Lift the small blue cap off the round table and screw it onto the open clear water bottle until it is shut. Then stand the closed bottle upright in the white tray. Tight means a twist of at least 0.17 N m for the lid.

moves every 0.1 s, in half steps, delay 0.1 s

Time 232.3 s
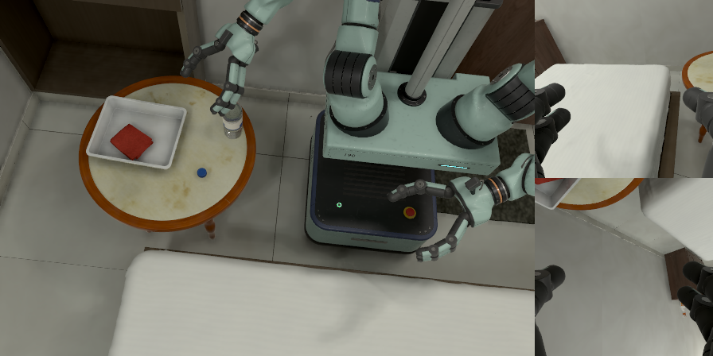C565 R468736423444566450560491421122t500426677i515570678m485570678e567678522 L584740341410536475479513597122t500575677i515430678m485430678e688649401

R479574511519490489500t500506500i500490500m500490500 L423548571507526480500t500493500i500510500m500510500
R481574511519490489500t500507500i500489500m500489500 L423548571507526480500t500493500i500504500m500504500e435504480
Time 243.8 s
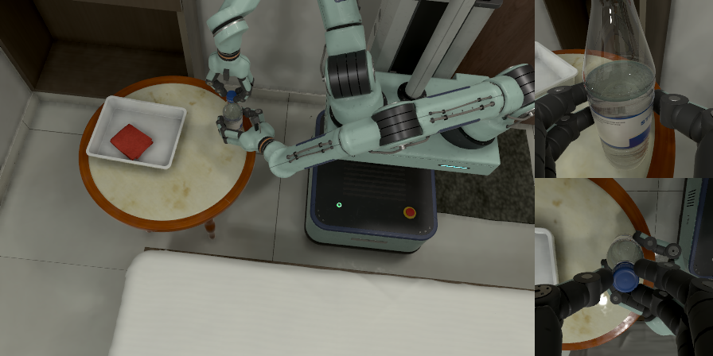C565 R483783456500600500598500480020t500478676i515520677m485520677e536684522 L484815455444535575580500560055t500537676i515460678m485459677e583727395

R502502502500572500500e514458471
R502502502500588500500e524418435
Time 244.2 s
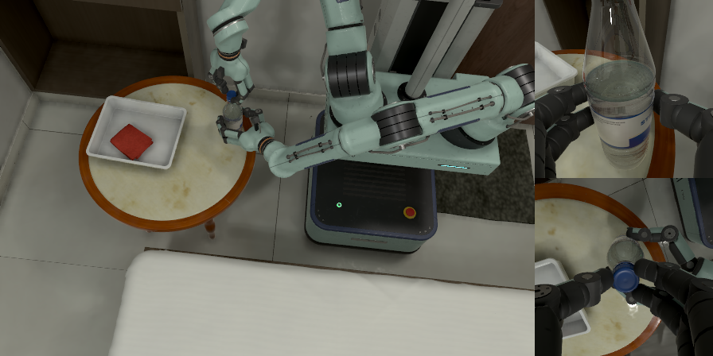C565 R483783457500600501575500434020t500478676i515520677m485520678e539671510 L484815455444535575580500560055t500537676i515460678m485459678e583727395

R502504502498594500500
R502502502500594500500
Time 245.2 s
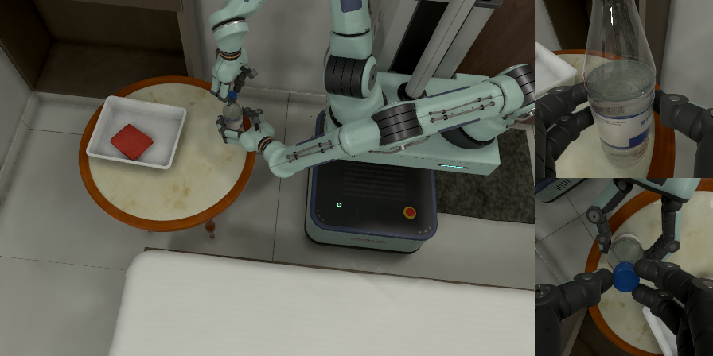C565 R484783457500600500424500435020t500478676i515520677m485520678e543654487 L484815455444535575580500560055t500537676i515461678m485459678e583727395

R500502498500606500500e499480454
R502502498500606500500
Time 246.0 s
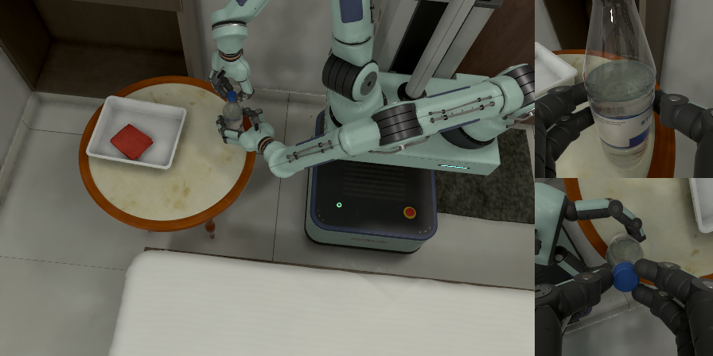C565 R484783456500600500429500570020t500478676i515520677m485520678e542648469 L484815455444534575580500560055t500537676i515461678m485459678e583727395

R498502500500602500500i500485495
R498502500500602500500
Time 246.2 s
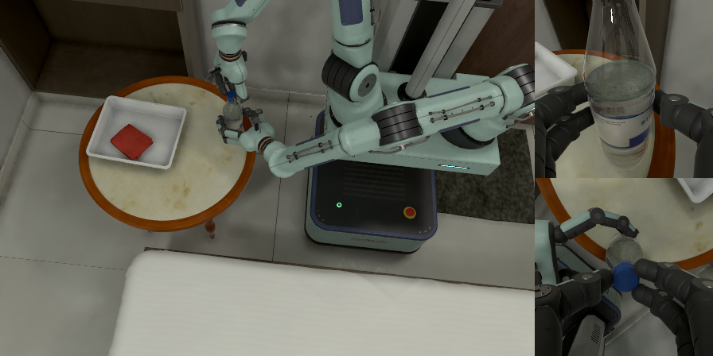C565 R484783456500600500458500591020t500478676i515520677m485520678e542647466 L484815456444535575580500560055t500537676i515461678m485459678e583727395

R500502500500596500500e495496480
R500502500502588500500
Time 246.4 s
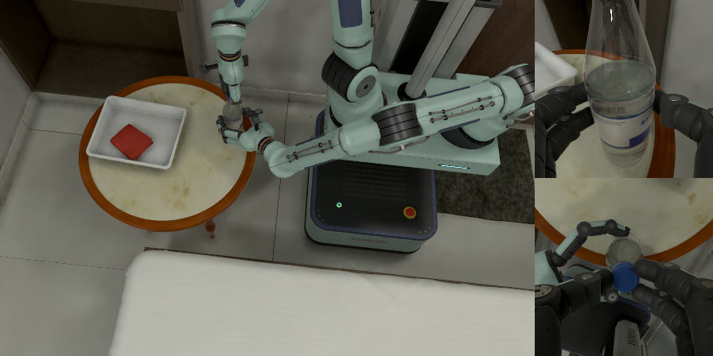C565 R483783456500600499492501600020t500478676i515519677m485520678e542647463 L484815456444534575580500560055t500537676i515461678m485459678e583727395

R500502500502574500500
R500502500500560500500
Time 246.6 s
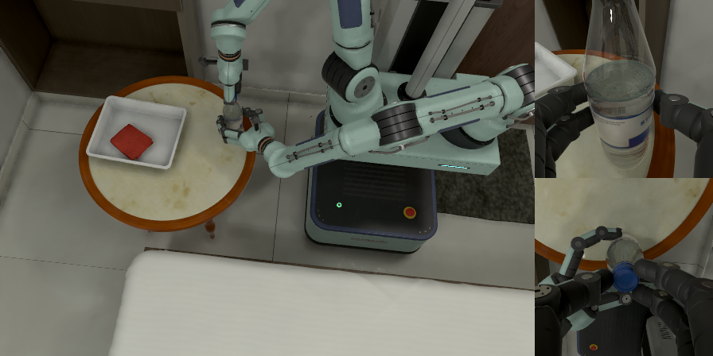C565 R483783456500600500522500598020t500478676i515519677m485520678e541647462 L484815456444535576581500559055t500537676i515460678m485459678e583727395

R500502502500538500500
R500502502500518500500
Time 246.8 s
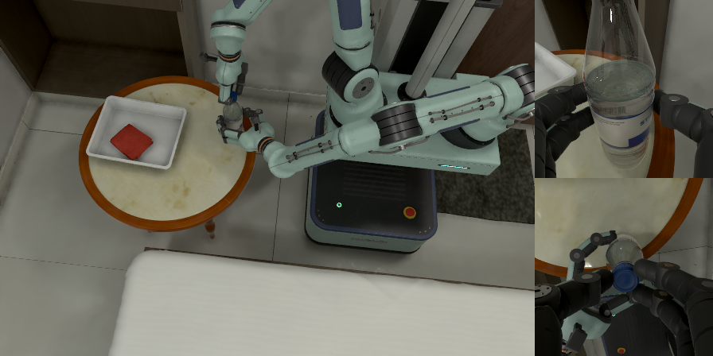C565 R483783456500600500539500592019t500478676i515518677m485521678e541646461 L484815456445534576581500559055t500537676i515461678m485459678e583727395

Ri500488495m500483493
hold
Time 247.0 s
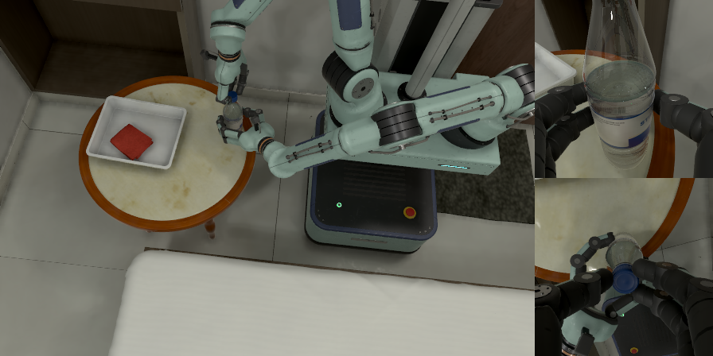C565 R483783456500600500543500590019t500478676i515518677m485521678e541646460 L484815455444534576581501559055t500537676i515461678m485459678e583727395

hold
R500502500500518500500t500520492i500488496m500482493
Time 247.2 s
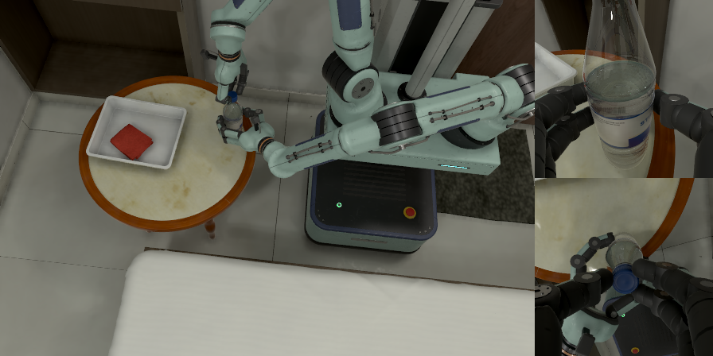C565 R483783456500600500543500590019t500478676i515518676m485521678e541646460 L484815456444534576581501559055t500537676i515461678m485459678e583727395

R500500500500534500500
R500500500500528500500t500521491m500481492
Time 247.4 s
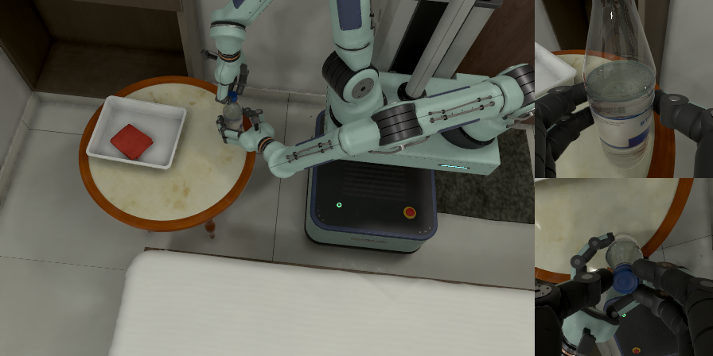C565 R483783456500600500549500587019t500478676i515517676m485521678e541646460 L484815456444534576581501559055t500537676i515460678m485459678e583727395

hold
hold
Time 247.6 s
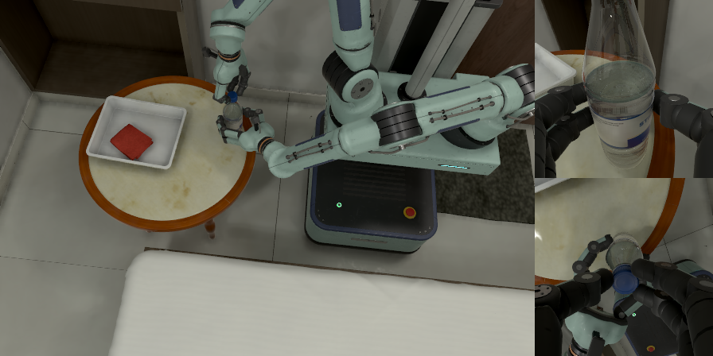C565 R483783456500600500556500583019t500478676i515516676m485522678e541646459 L484815456445534576581500559055t500537676i515460678m485459678e583727395

Rt500516494i500492497m500484494
R502500500500500500500t500506498i500498499m500494498
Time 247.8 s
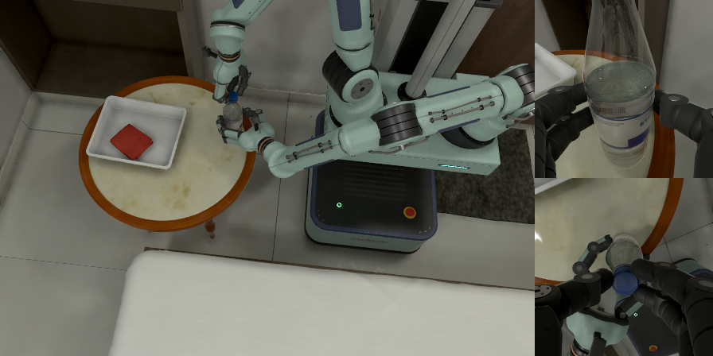C565 R483783456500600500556500583019t500478676i515516676m485522678e541646459 L484815456444534576581501559055t500537676i515460678m485459678e583727395

R504504498500488500500t500499500i500501500m500500501
R506506496500478500500m500501500
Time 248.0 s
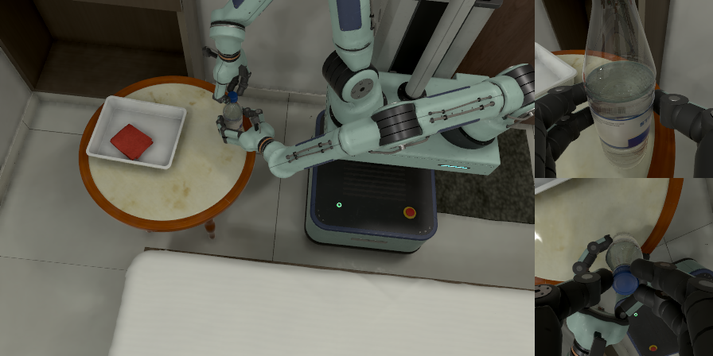C565 R483783456500600500555500583020t500477676i515516676m485523678e541646460 L484815455444534576581501559055t500537676i515461678m485459678e583727395

R506506496500482500500i500501500
Rt500500499i500502501m500501500
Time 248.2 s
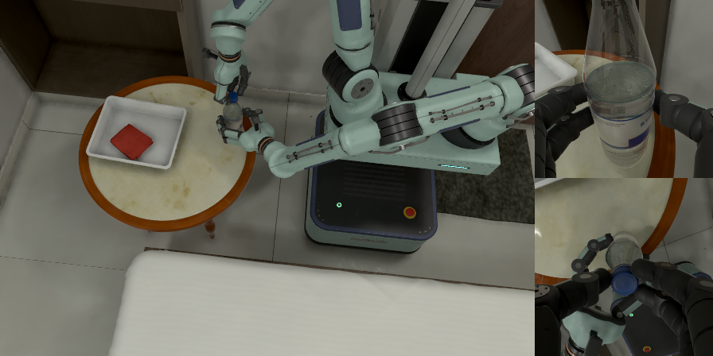C565 R484784455500600500548500588022t500475676i515517676m485523678e541646460 L484815455444534575580501560055t500537676i515461678m485459678e583727395

Rt500498500i500504501m500503500
Rt500503499i500501501m500497499
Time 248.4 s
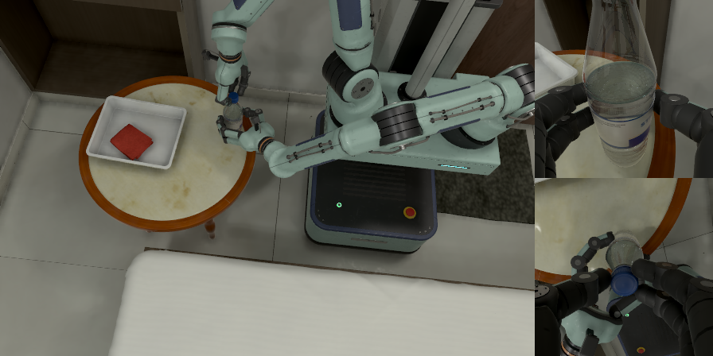C565 R484784455500600500547500588024t500475676i515518677m485524678e541646460 L484815455444534575580500560055t500537676i515461678m485459678e583727395

Rt500514496i500493498m500489497
Rt500520493i500488496m500485495
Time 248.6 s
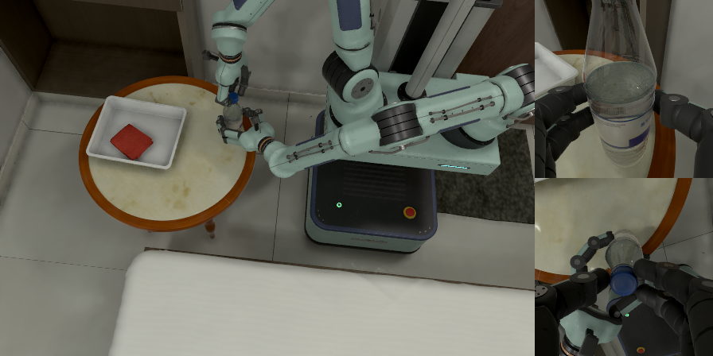C565 R484784455500600500547500588024t500475676i515519677m485523678e541646460 L484815455444534575580500560055t500537676i515461678m485459678e583727395

R500500500t500513496i500492497m500491497
R500500500500506500500t500513495i500491497m500491497
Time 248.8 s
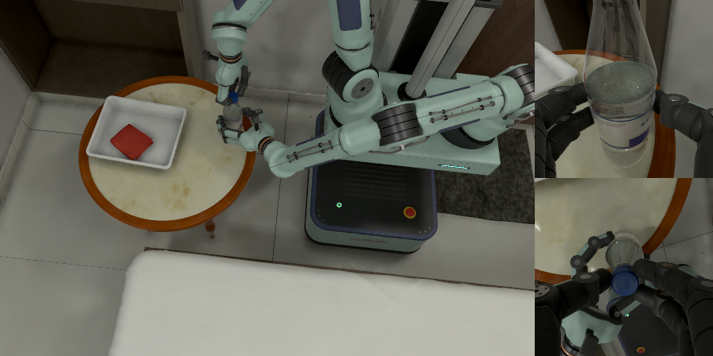C565 R484784455500600500547500588021t500477676i515518677m485522677e541646460 L484815455444534575580500560055t500537676i515461678m485459678e583727395

R500500500500536500500t500515494i500489496m500489496
R500500500500564500500t500517494i500488496m500487496
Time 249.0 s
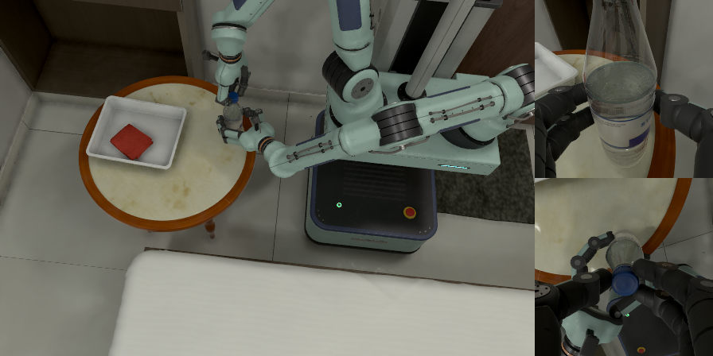C565 R484784455500600500550500586021t500477676i515518677m485522677e541646459 L484815455444534575580500560055t500537676i515461678m485459678e583727395

R500500500500552500500
Rt500518493m500486495
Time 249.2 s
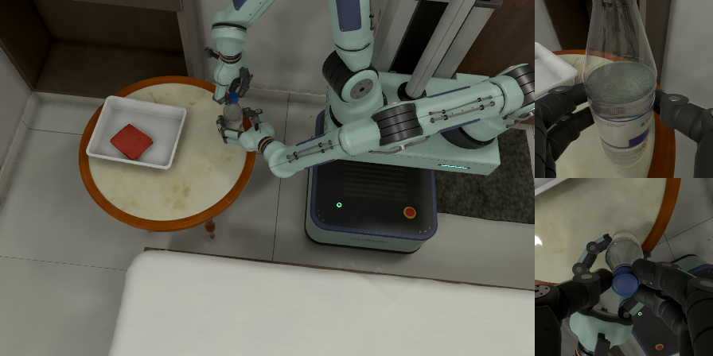C565 R484784455500600500570500572019t500477676i515516676m485522677e540646458 L484815455444534575580500560055t500537676i515461678m485459678e583727395

Rt500520492i500488496m500483494
Rt500522490i500487495m500481493
